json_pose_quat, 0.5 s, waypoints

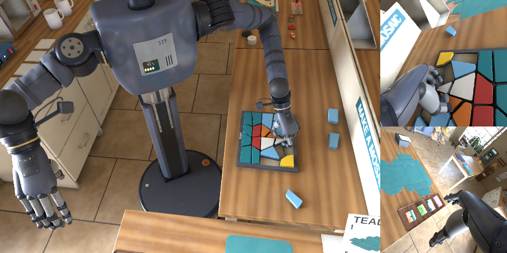R 481 -337 405, 0 0 -100, 100 0 0, 96, tips 15 -12 123, 21 106 124, 4 106 125, -13 107 122, -28 104 102. L 323 372 14, -8 -13 -99, -98 -15 10, 19, tips 17 -23 106, 17 -70 108, 7 -44 73, -10 -41 62, -21 -39 57. Base. Camera 882 -132 978, -62 17 -76, 36 93 -9
{"right": {"position": [0.481, -0.337, 0.405], "rotation": [0.000, 0.707, 0.707, 0.000], "gripper": 0.096, "thumb": [0.015, -0.012, 0.123], "index": [0.021, 0.106, 0.124], "middle": [0.004, 0.106, 0.125], "ring": [-0.013, 0.107, 0.122], "little": [-0.028, 0.104, 0.102]}, "left": {"position": [0.323, 0.372, 0.014], "rotation": [0.076, 0.757, -0.649, 0.009], "gripper": 0.019, "thumb": [0.017, -0.023, 0.106], "index": [0.017, -0.070, 0.108], "middle": [0.007, -0.044, 0.073], "ring": [-0.010, -0.041, 0.062], "little": [-0.021, -0.039, 0.057]}, "base": [0.000, 0.000, 0.000]}

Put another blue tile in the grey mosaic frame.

{"left": {"position": [0.322, 0.372, 0.039], "gripper": 0.017, "thumb": [0.017, -0.024, 0.106], "index": [0.017, -0.069, 0.108], "middle": [0.007, -0.044, 0.074], "ring": [-0.010, -0.041, 0.065], "little": [-0.021, -0.039, 0.059]}}
